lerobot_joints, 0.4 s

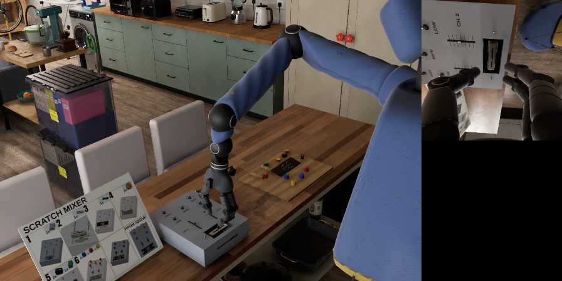R joints 101 13 -112 112 -63 0 10, 634 104 148, 4 10 -99, -100 4 -3, 49, tips 0 -36 176, 15 35 178, -15 35 178. Torso joints 873. Base. Camera -265 1044 1087, 62 -64 -45, -73 -68 -5
{"j1.pos": 101.5, "j2.pos": 13.5, "j3.pos": -111.5, "j4.pos": 112.1, "j5.pos": -62.8, "j6.pos": 0.3, "j7.pos": 9.5, "grip.pos": 32, "thumb_x.pos": 0.0, "thumb_y.pos": -35.9, "thumb_z.pos": 176.5, "index_x.pos": 15.2, "index_y.pos": 35.2, "index_z.pos": 178.3, "middle_x.pos": -15.2, "middle_y.pos": 35.4, "middle_z.pos": 178.2, "t1.pos": 873.4, "forward.pos": 0.0, "left.pos": 0.0, "turn_left.pos": 0.0}

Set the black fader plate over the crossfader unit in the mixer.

{"j1.pos": 99.4, "j2.pos": 28.6, "j3.pos": -110.5, "j4.pos": 121.5, "j5.pos": -50.9, "j6.pos": -9.7, "j7.pos": 0.8, "grip.pos": 30, "thumb_x.pos": 0.0, "thumb_y.pos": -35.5, "thumb_z.pos": 176.3, "index_x.pos": 15.2, "index_y.pos": 33.2, "index_z.pos": 178.3, "middle_x.pos": -15.2, "middle_y.pos": 33.6, "middle_z.pos": 178.3, "t1.pos": 873.0, "forward.pos": 0.0, "left.pos": 0.1, "turn_left.pos": 0.0}
